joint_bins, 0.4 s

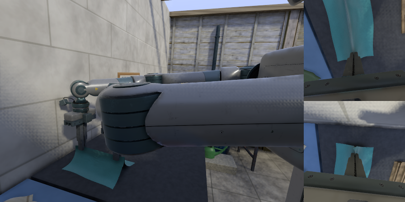R joints 84 18 -88 52 -95 86 -127, 789 -185 68, 0 0 -100, -33 -94 0, 2. L joints 83 -2 -89 73 -98 88 -124, 617 -126 69, 0 0 -100, -33 -94 0, 2. Torso joints 681. Base. Camera 466 424 409, 4 -98 -19, -100 -5 4

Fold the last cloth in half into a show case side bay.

139 129 131 129 134 141 128 1 140 128 135 131 137 138 130 0 128 128 128 128
